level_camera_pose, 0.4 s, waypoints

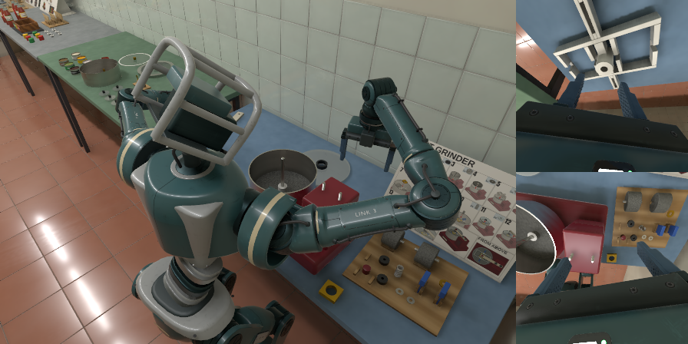R 271 605 746, 0 100 0, 89 0 -45, 110. L -362 864 1258, -38 92 -9, 23 0 -97, 56. Base. Camera 952, -2 65 76, 100 4 0
R568651437500600500589500455110 L409716565462592491523500403056 B500500500

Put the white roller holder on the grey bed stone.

L410728564462592491523500403056
